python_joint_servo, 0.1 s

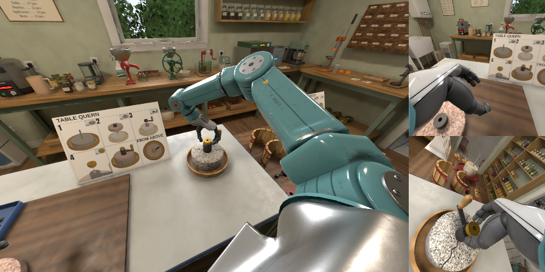R joints 115 36 -136 74 109 -100 167, 473 -393 144, 0 0 -100, -78 -63 0, 44, tips 15 17 124, 24 77 125, 7 76 126. L joints 77 73 -79 123 -127 41 -88, 504 220 196, 16 -62 -77, -97 -25 0, 57, tips 15 -11 125, 24 -83 126, 6 -84 125. Torso joints 346. Base. Head -42 38. Camera 119 -57 554, 59 -52 -62, -67 -75 0
right.servo_j([2.012, 0.621, -2.382, 1.291, 1.905, -1.737, 2.918])
right.gripper.move(0.044)
right.move_thumb(0.015, 0.017, 0.124)
right.move_index(0.024, 0.077, 0.125)
right.move_middle(0.007, 0.076, 0.126)
left.servo_j([1.337, 1.269, -1.372, 2.144, -2.224, 0.722, -1.534])
left.gripper.move(0.057)
left.move_thumb(0.015, -0.011, 0.125)
left.move_index(0.024, -0.083, 0.126)
left.move_middle(0.006, -0.084, 0.125)
torso.move(0.346)
base.move(0.000, 0.000, 0.000)
head.move(-0.729, 0.669)

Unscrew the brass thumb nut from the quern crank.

right.gripper.move(0.038)
right.move_thumb(0.015, 0.021, 0.124)
right.move_index(0.024, 0.073, 0.125)
right.move_middle(0.007, 0.072, 0.126)
left.gripper.move(0.058)
left.move_thumb(0.015, -0.010, 0.125)
head.move(-0.726, 0.669)
